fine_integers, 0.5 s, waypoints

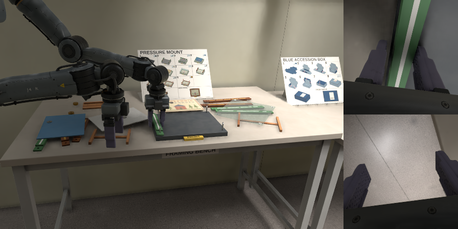R 497 -68 97, 0 0 -100, 0 100 0, 94. L 603 197 33, -3 1 -100, 97 26 -2, 40. Base. Camera 709 -833 485, -4 93 -37, 100 5 3
49710,-6833,9745,1,-31415,-3,9400,60258,19685,3293,-18963,-24686,119,3956,0,0,0

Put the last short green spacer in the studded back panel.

47088,-7629,9793,-3424,-31498,-239,4762,59551,19250,8663,-18639,-24954,112,4016,14,3,-1
